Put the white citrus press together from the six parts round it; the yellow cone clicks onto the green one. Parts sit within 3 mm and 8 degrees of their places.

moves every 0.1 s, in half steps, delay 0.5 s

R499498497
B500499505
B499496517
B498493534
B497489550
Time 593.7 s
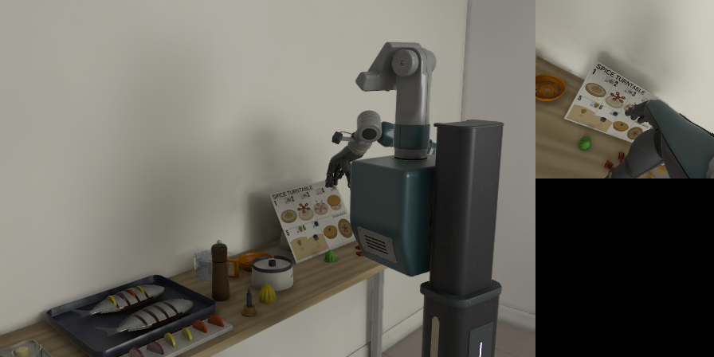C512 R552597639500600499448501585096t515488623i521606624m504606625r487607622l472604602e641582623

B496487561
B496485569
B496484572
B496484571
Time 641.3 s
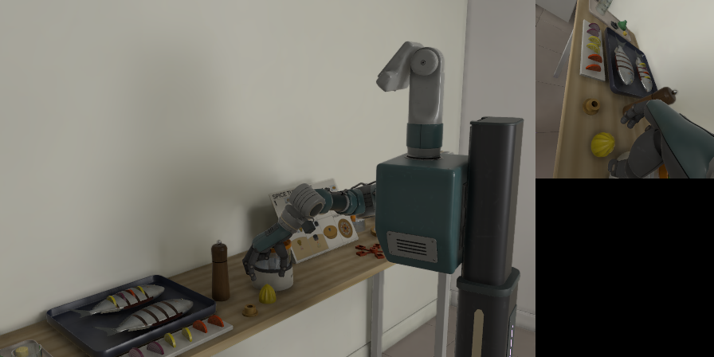C512 R494639572498599513401500484059t515509624i524584625m506584625r490540566l479539559e573606632

R503550497t500499500i500499500m501500500r499500500e514516496
R503534499t500502500i500498500m500498500
R499516497t500504500i500495500m500495500r500500501
R499508497
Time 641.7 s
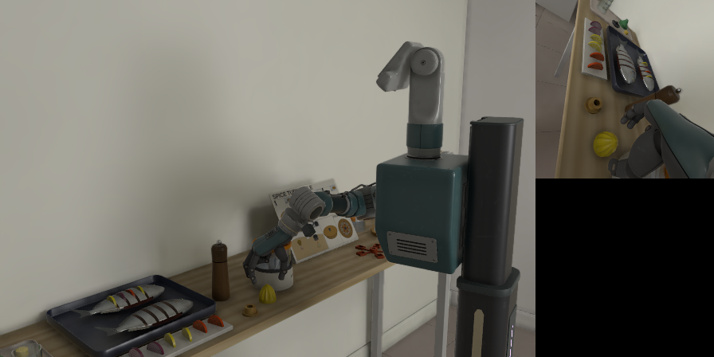C512 R495642572498599513401500484056t515511624i524583625m506583625r490540566l479539559e573608632

Rt500504500i500495500m500495500
Rt500504500i500495500m500495500
Rt500504500i500495500m500495500
Rt500499500i500498500m500495500
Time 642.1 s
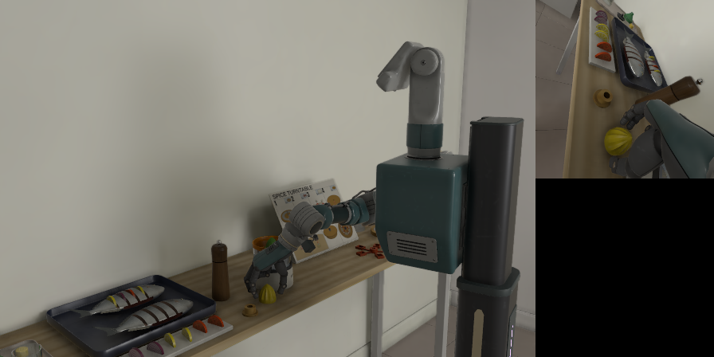C512 R495651571499599513401501484052t515514624i524581625m506581625r490540566l479539559e576611631

Rt500506499i500497499m500498499r500500499
Rt501513498i499495499m500496498r500500497l500500498
Rt501520496i499492498m500494497l501500497
Rt501518497m500493498r500500497
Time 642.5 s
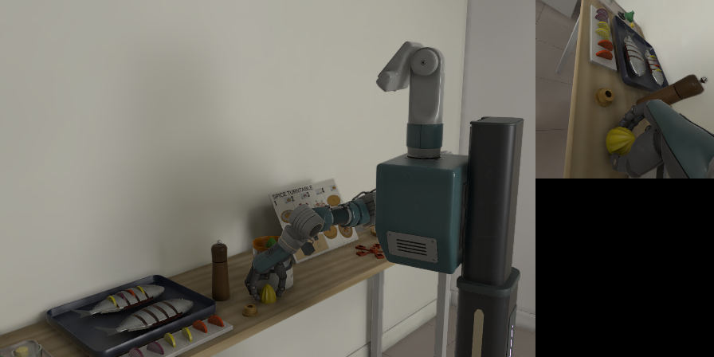C512 R494653571499599513401501484042t515518624i524575626m506575625r490540566l479539559e576612630

R501498498t501518496i499490498m500491498r500500497l501501498
R501488498r500500497l501500498
R501474498r500500497l500500498
R501452498502502501500r500500497l500500498
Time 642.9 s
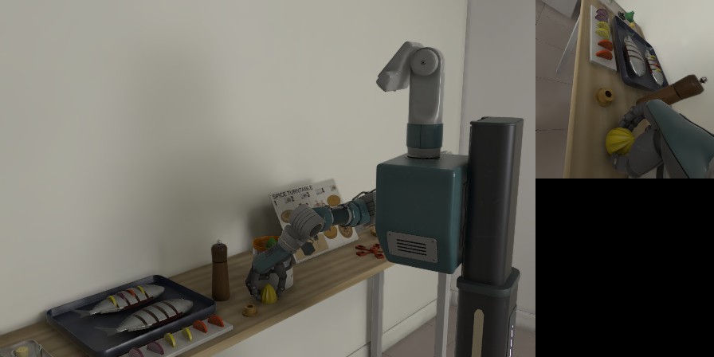C512 R495652571499599513401501484039t515519624i524573625m506573625r490540565l478539558e576612630

R501430498500506500500
R501410498500508500500r500501497l500501498
R500400500500512500500
R501398509500514500500
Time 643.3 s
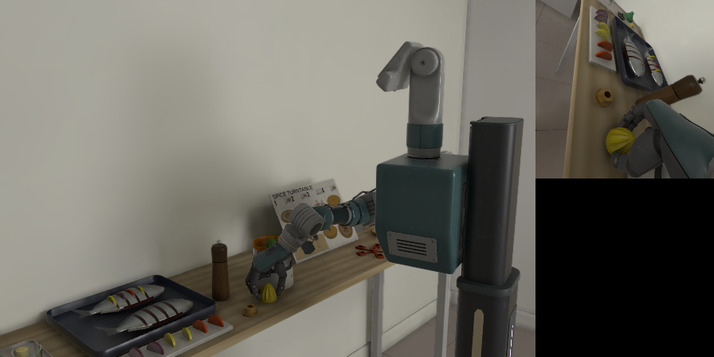C512 R495651572499599513401501484038t515520624i524573625m506573625r490540561l479540555e576612630

R503402522500518500500r499501499l500501498e479444512
R506412542501518498500
R508424560503516499500
R512448579500514500500r500502499
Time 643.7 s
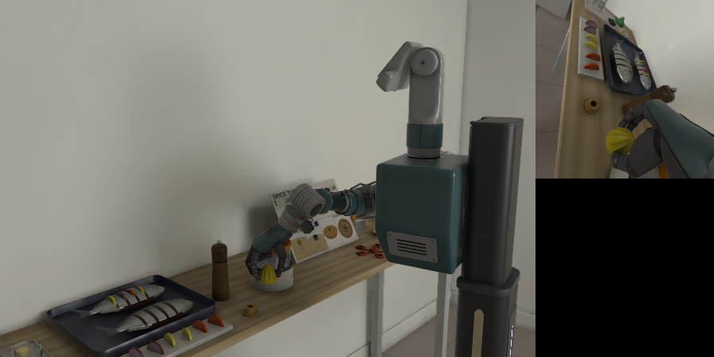C512 R495636572499599513401500488038t515520624i524573625m506573625r490540558l479540553e572606632

R514474588500514500500
R512508579500514500500
R508532560502512501500
R504538531502508501500
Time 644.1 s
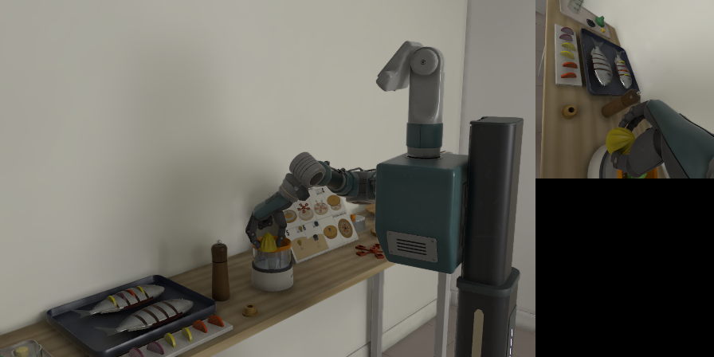C512 R495617579501599513400501500038t515520624i524573625m506573625r490541557l478542551e568596634

R500530511
R501516498
hold
hold
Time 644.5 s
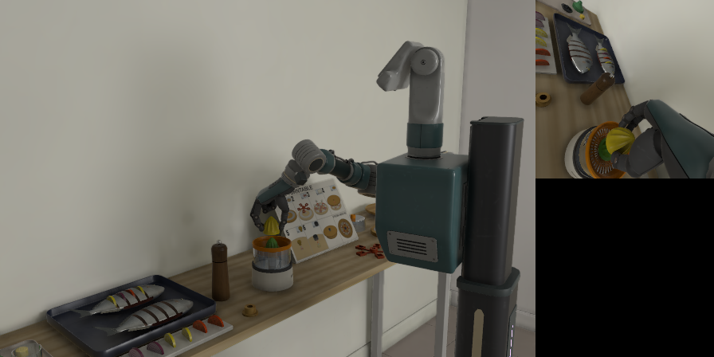C512 R498614595502599513400501510038t515520624i524573625m506573625r490543556l478542551e579592639

R501500498
R501502498t502521495i499489498m500489497
R499510497501502498500t503533489i498483496m499484494r500500501l500500501
R497518497t504537487i498481495m499482493
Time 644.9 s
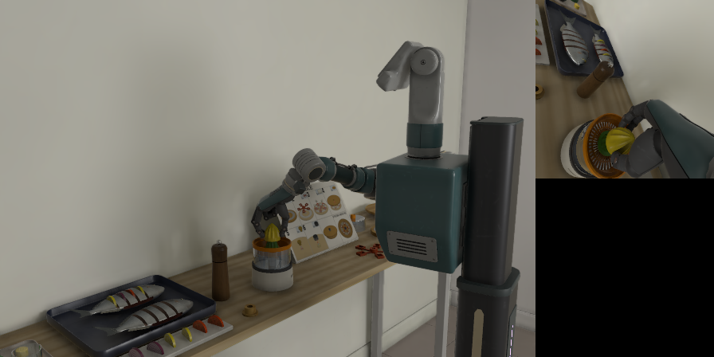C512 R498619598502599514401500512038t515520624i524573625m506573625r490543556l478542551e583595640

R498524495t504538486i498480494m499481493r500501500
R499528496r500500499
R501526498t503537486l500500499
R501522498
R501522498
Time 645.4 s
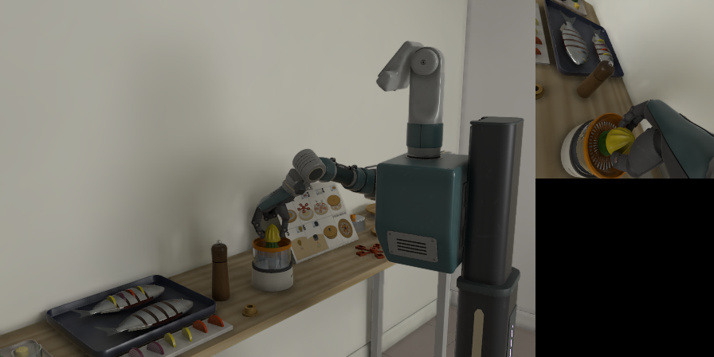C512 R498620598503599514401501513037t515521624i524572625m506573625r490543556l478542551e583596639

R503530497
R504532499499500497500
R504536499
R503524499
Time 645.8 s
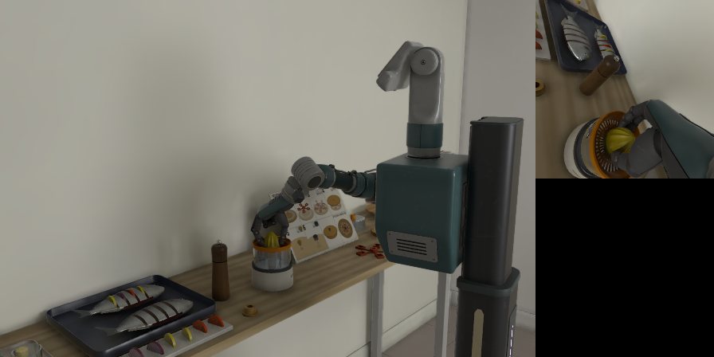C512 R498625598503599514401501513036t516521624i524572625m505573625r490543556l478542551e584598639

R503510499
R501498498
R501488498
R501488498
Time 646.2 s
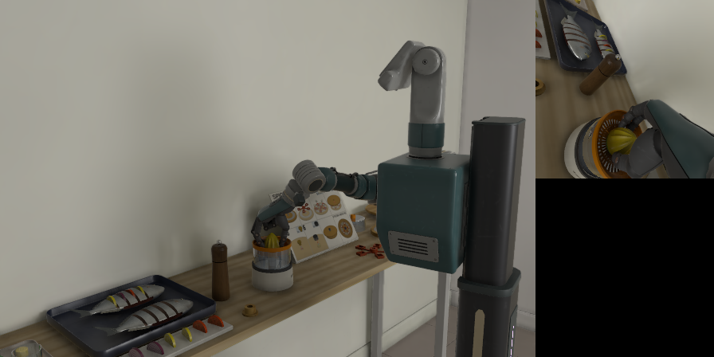C512 R498627598501599514401499513036t514520624i524571625m505572624r490543556l478542550e585599639

R501490496
hold
hold
hold
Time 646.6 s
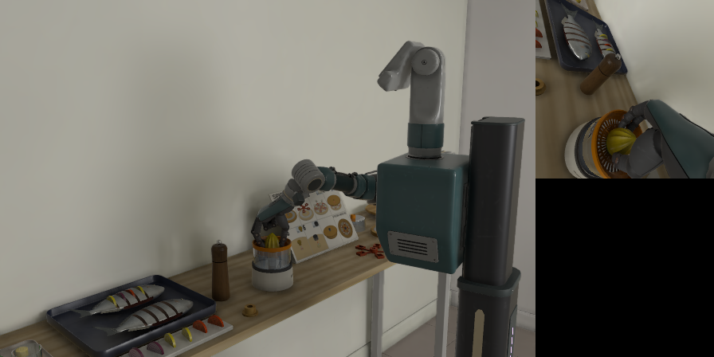C512 R498626598503599513401501513036t513520624i524571625m505572624r490543556l478542550e584599639

R501504498e505494504
R501508496
R501510496
R499510496
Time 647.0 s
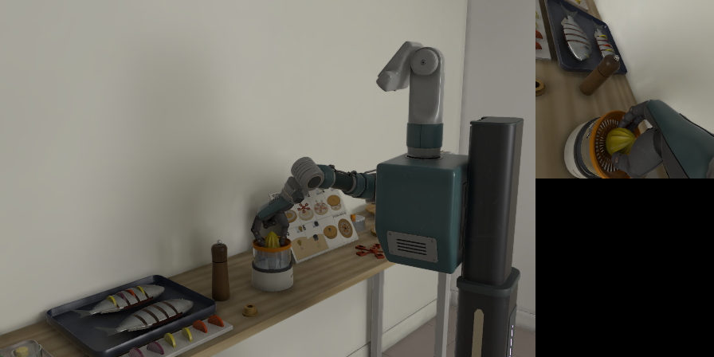C512 R498625598503599513401501513036t514520624i524571625m505572625r490543556l478542550e584598639

R499504496
R501500498
R501500498
R501500498
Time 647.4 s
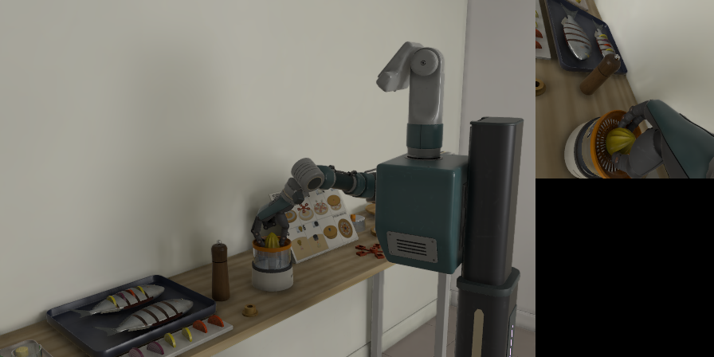C512 R498626598503599513401501513036t514520624i524571625m505572625r490543556l478542550e584597639

hold
hold
Rt502520495i499491498m501490497
R501498498t500501500i500499500m500499500
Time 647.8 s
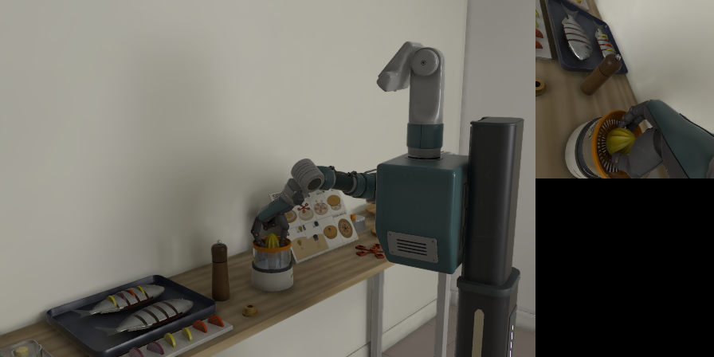C512 R498626598503599513401501513036t514520624i524571625m505572625r490543556l478542550e584598639

Rt500499500i500501500m500501500
Rt500499500i500502500m499502500
Rt500499500i500502500m500502500
Rt500498500i500502500m500502500
Rt501495500i500506500m500505500r500500503l501499503
Rt501497500i499505500m501504500r500499504
R501498496r500498507l501498506
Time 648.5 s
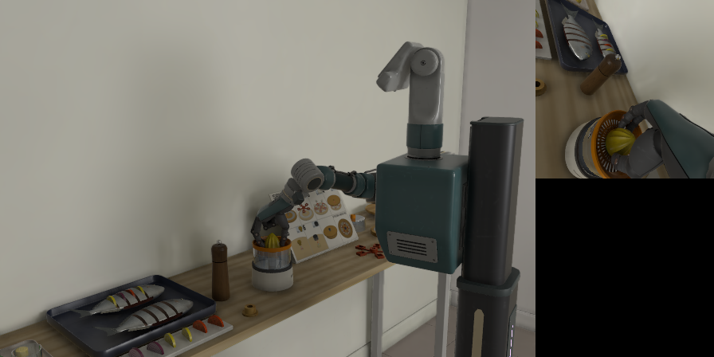C512 R498626598503599513401501513040t514517624i525572625m505574625r490543556l478542550e584598639

R501486496l500499503
R501470498t500504500i500497500m501497500r500499506l500499506
R502442501500502500500t500506500i500495500m500495500
R510420508500504500500
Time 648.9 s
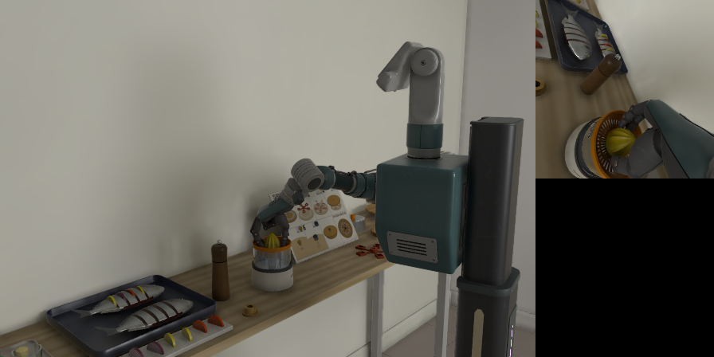C512 R498626598503599513401501513045t514515624i525575625m505577625r490543556l478541551e584598639

R531414526498508499500t500504500i500496500m500495500
R554426547497510501500t500504500i500496500m500496500
R570452565497510501500t501500500i500500501m500500501
R580476573498510499500t501508499i499497500m500496499r500500499l501500499
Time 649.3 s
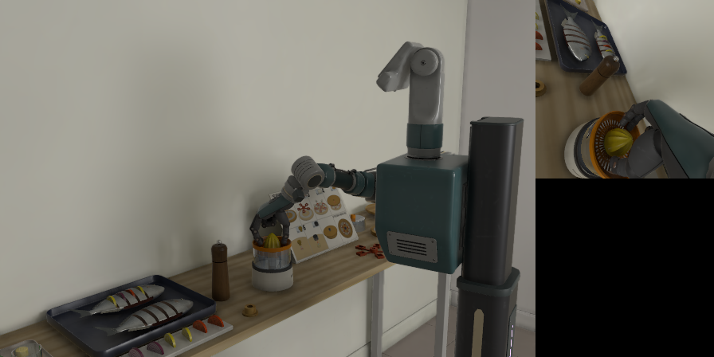C512 R498622598503599513401501513047t515515624i524577625m506578625r490540565l478539558e583595639

R583488576498510499500t500501500i500499500m500499500r500499500l501500500
R583490576500512500500t500508499i500495499m500495499r500500499l500500499
R583490578499512502500t499498500i501500500m500501500r500500501l500500501
R581490576497512501500i500501500l500499500
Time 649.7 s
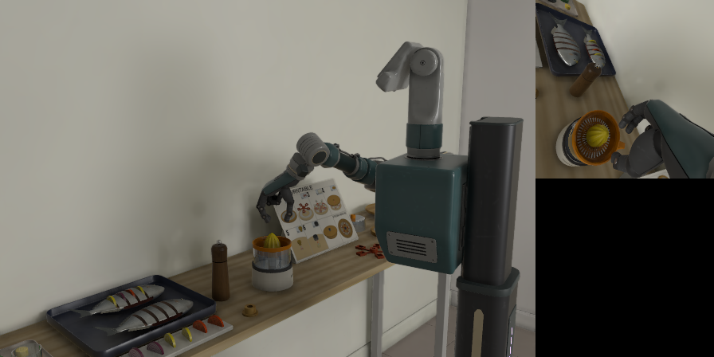C512 R503608604503599512402501518037t515520624i524572625m506572625r490540566l478539560e587589642

R583490576498512499500t500496501l501500500
R581490577498514499500
R580492579497514501500
R580492579497514501500
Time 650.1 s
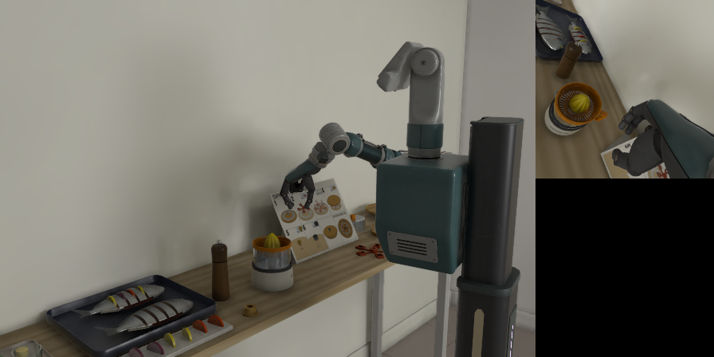C512 R520604620504599511403501525030t515525624i524570625m506570625r490540566l479539560e612585644

R579494581497516501500
R576494584497516501500
R573496587497518501500e553470457
R570498589497518501500
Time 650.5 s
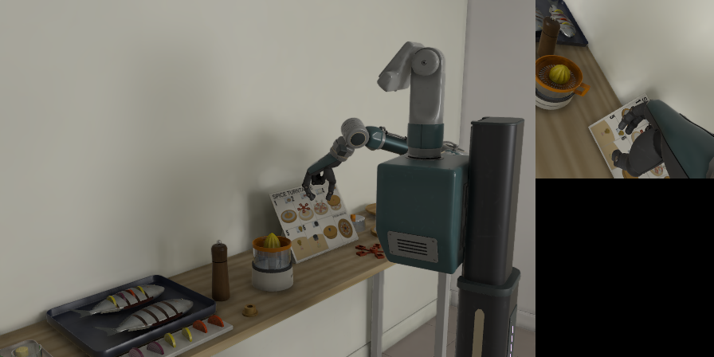C512 R537602636504600508406501534033t515522624i524571625m506571625r490540566l479539560e637576637

R565500591499518502500
R562504594499516502500
R554506598499514502500
R547510600497512501500
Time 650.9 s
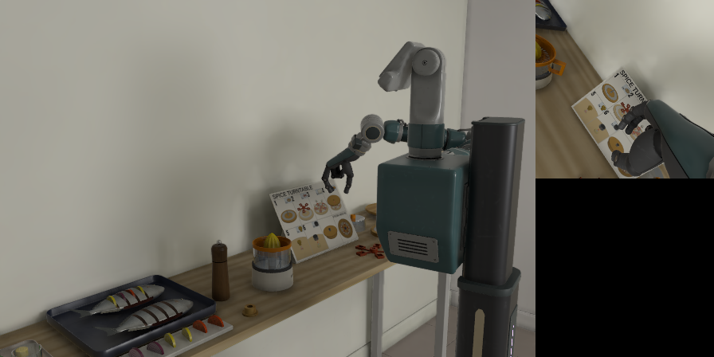C512 R554601654504600506410501544034t515522624i524571625m506571625r490540566l479539560e654565627

R535514604500512500500
R526518607500512500500
R512524608499512502500
R506528608499512502500
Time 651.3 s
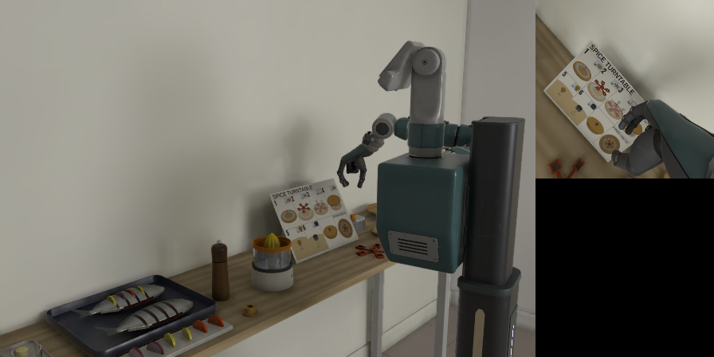C512 R569601676503600503417501556034t515522625i524571625m506571625r490540566l479539560e660562622

R501534606500512500500
R499542599500512500500
R499564580502512501500
R500582559502510501500
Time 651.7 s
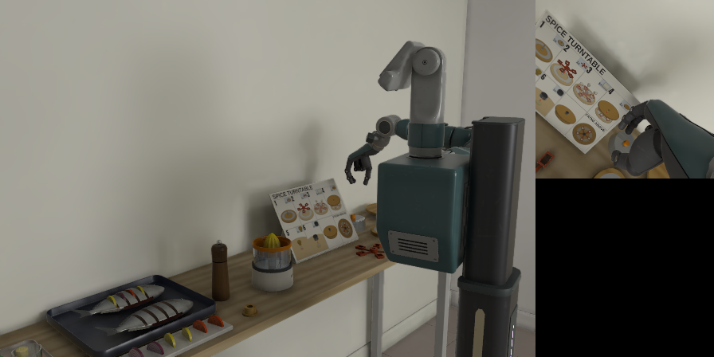C512 R575604696502600502421501562034t515522625i524571625m506571625r490540566l479539560e655565626

R499594534502508501500
R498592512502508501500
R498570499
R499542497
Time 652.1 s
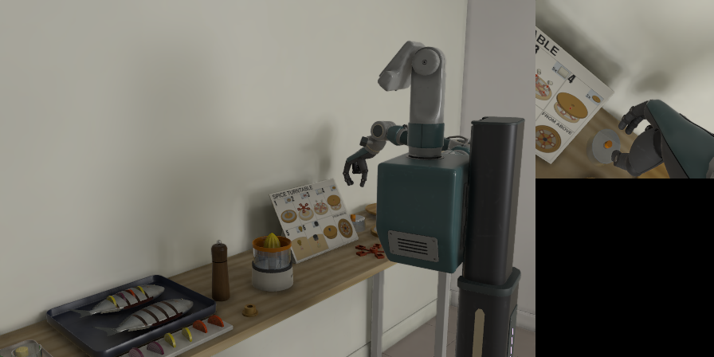C512 R576612718502600499427502568034t515522625i524571625m506571625r490540566l479539560e641574636

R499518497500502500500
hold
R499500496500500500500
hold
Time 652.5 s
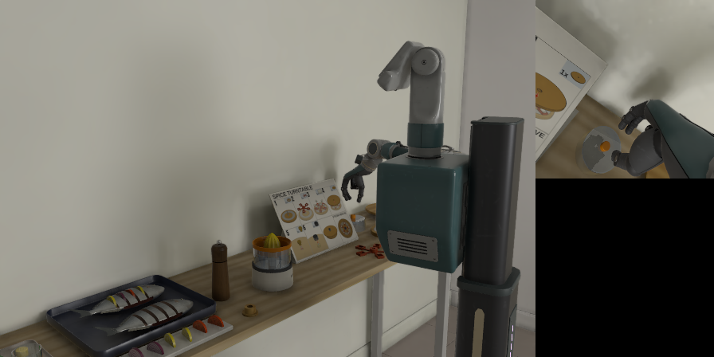C512 R576631727501600499431501573034t515522625i524571625m506571625r490540566l479539560e634581638

hold
hold
hold
R499496496
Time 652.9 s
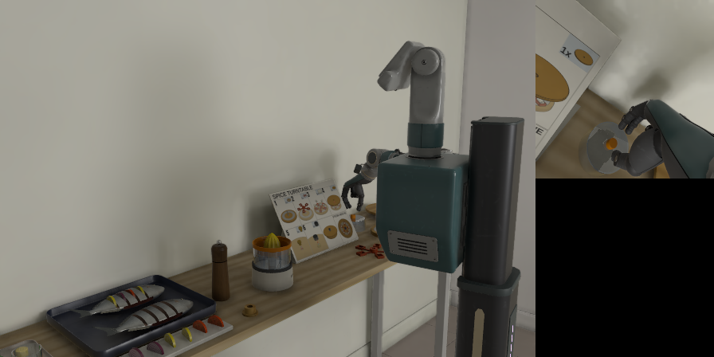C512 R576637727501600499433501574034t515522625i524571625m506571625r490540566l479539560e633582638

R500494494
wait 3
R501506498t500502500i500498500m500498500
R501514496499500502500t500505499i500499500m500499500r500500499
R501522496t500509499i500497500m500497500r500500497l500500498
R501526498t500501500i500501500m500501500r499500500l499500500
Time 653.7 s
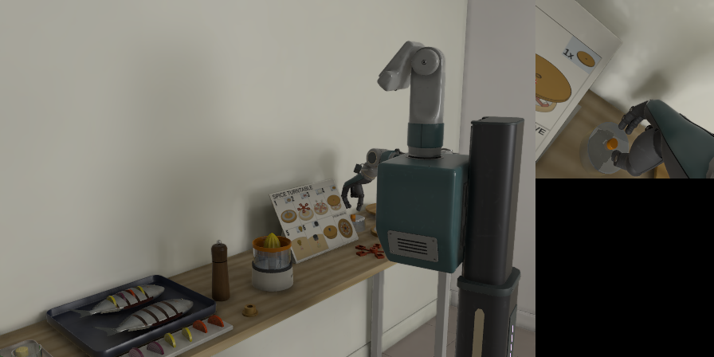C512 R576636727501600499432501574034t515522625i524571625m506571625r490540566l479539560e634582638

R499524497t500503500i500498500m500498500r499500500
R499518496t500500501r500500501l500500501
R501508496t500503500i500496500m500496500
R501502496t500504500i500496500m500496500
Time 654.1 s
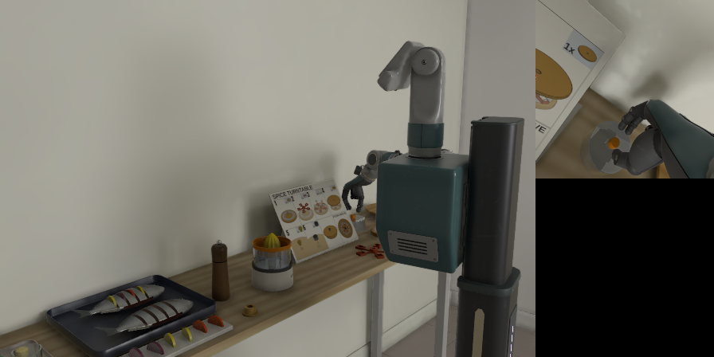C512 R576639727500600499432501574029t515525624i524570625m506570625r490540566l479539559e634583638

Rt500504500i500496500m500496500
Rt500504500i500496500m500496500
Rt500504500i500496500m500496500
Rt500504500i500496500m500496500
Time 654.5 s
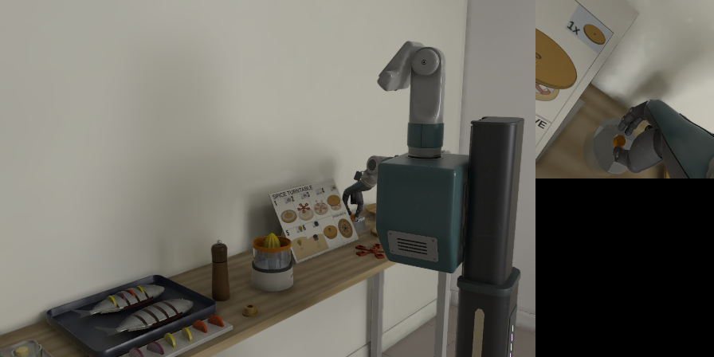C512 R576643727500600499432501574024t515529624i524568625m506568625r490540566l478539559e633584638

Rt500499500i500495500m500501500
Rt500504499i500499500m500499500
Rt501508497i499498499m500497499r500500498l500500498
Rt501510497r500500497l501500497
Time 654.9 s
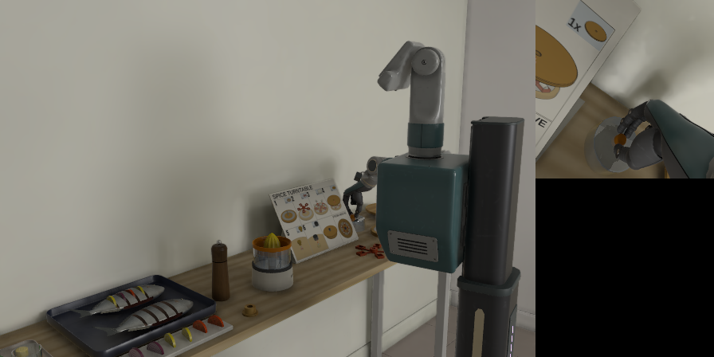C512 R576644727500600499432501574015t515533624i524563625m506563625r490540566l479539559e633585638

R501496496t501507498
R501484496i499497499r500500497l501501497
R501468496m500497498r500500497
R499438497500498500500t500508498i500495499m500496498l500500498
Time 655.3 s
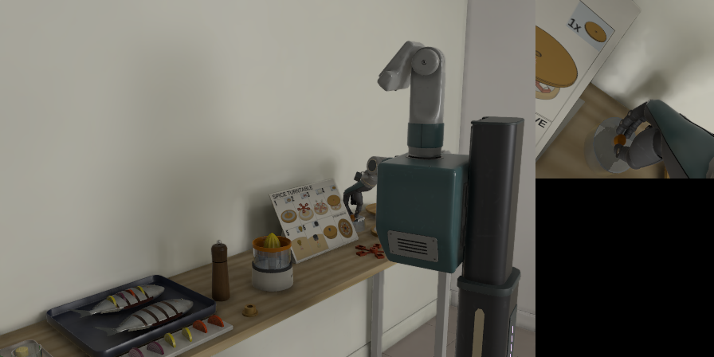C512 R576644727500600499432501574013t515533625i524561626m506562625r490540566l479539559e633585638

R499414496500496500500r500500497l500500498
R499394496500496500500l500500498
R501388490500496500500t500509497r500501497l500501498
R504388476500494500500t500510497i499495498m500495499l500501498
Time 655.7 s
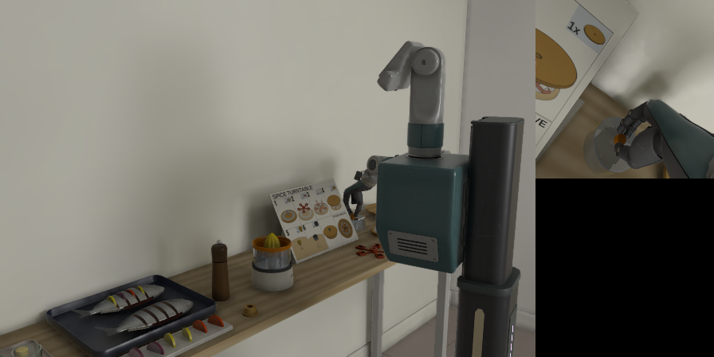C512 R576642727500600499432501574012t516535624i523562625m506562625r490540562l479540556e633584638

R509398457500494500500t501511497
R515418429500494500500t501510497m499495498r499501499l500501499
R520440407500492500500
R523458394500492500500r500501499e589446447
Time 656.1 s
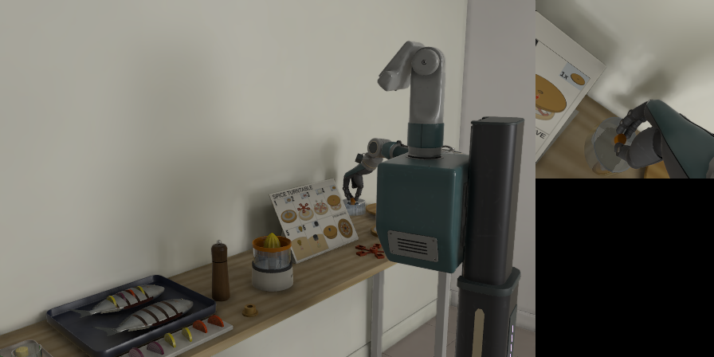C512 R576624727500600499431501572012t515535624i524561626m506562625r490540559l479540553e634581638

R522470389499492502500e583448440
R517476387499492502500
R513478386497492501500r499501499
R500482386498492499500
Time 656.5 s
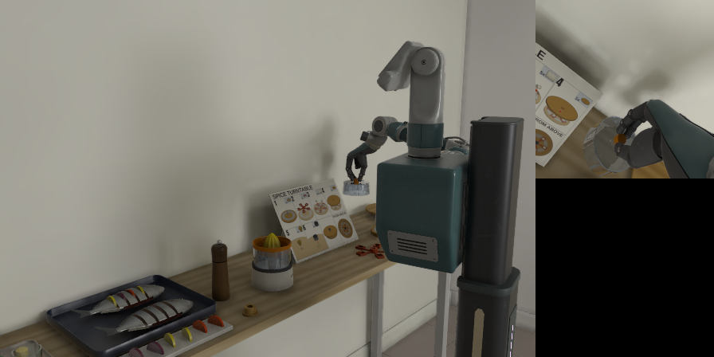C512 R578605716501600499428501569011t515535624i524561625m506561625r490541557l478541551e641574636

R485484386498492499500
R467488389498492499500
R455490393497492501500
R444494400499490502500
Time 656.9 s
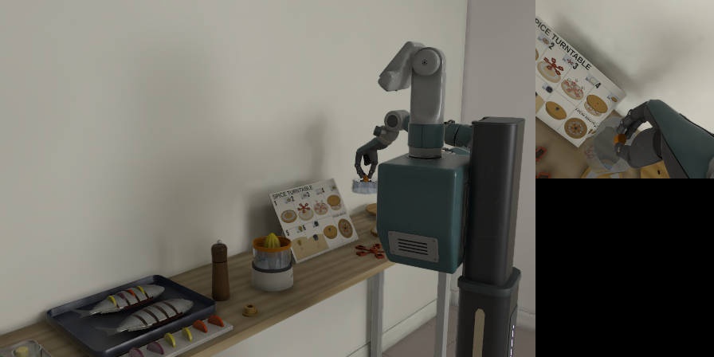C512 R583599694500600500424500565011t515535624i524561625m506561625r490542556l478542551e658563623

R436498405499490502500e492506510
R426500408500490500500e482516527
R421502412498490499500e468522544
R417504417498490499500e455530556
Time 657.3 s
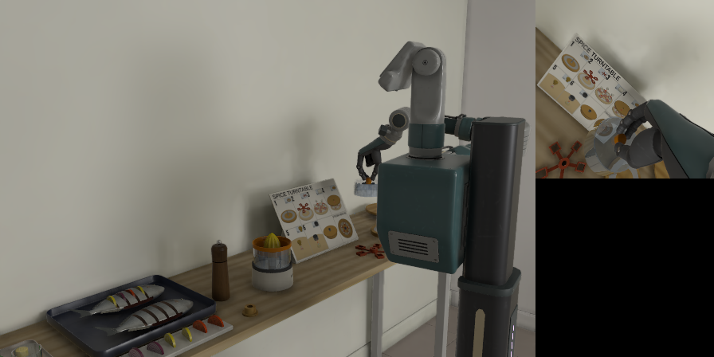C512 R579596671501600500420501561011t515535624i524561625m506561625r489542556l478542551e667557613

R415506421498490499500e438544567
R412508424500490500500e421558574
R410508426499490502500
R409508427500492500500
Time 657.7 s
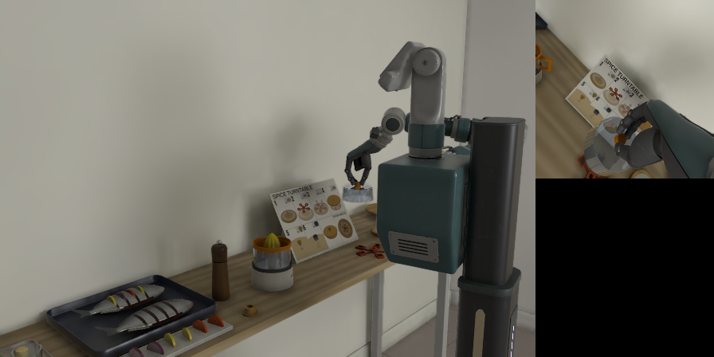C512 R566596652500600500416500555011t515535624i524561625m506561625r489542556l478542551e666557614

R408506429500494500500
R406508429500494500500
R408508429500492500500e363546532
R408508429500492500500e366530518
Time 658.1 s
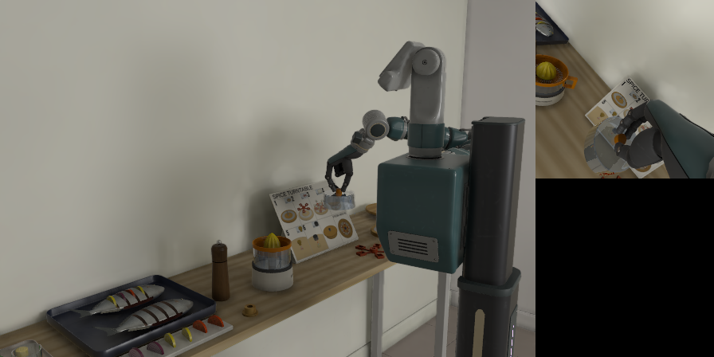C512 R546597634501600499412501548011t515535624i524561625m506561625r489542556l478542551e647570632

R410508430500494500500
R408510429500494500500
R410514430500494500500
R418522437
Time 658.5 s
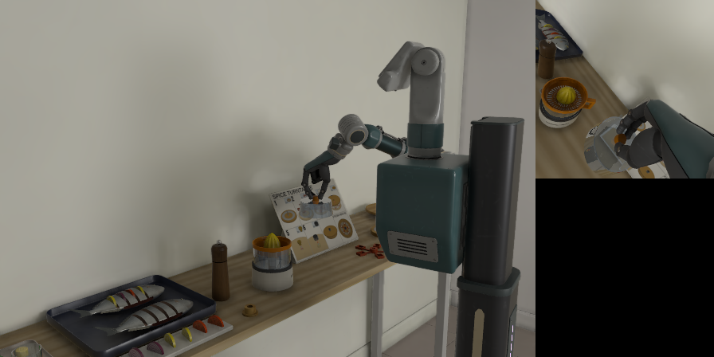C512 R529599622501600499411501545011t515535624i524561625m506561625r489542556l478542551e625581641

R432534446501496503500
R460536464
R483530483500498500500
R498518495
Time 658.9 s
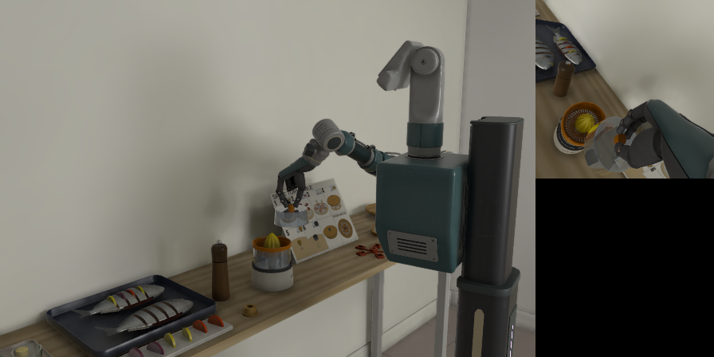C512 R508601606501600499408501540011t515535624i524561625m506561625r489542556l478542551e590588642

hold
hold
hold
R501506496501500503500
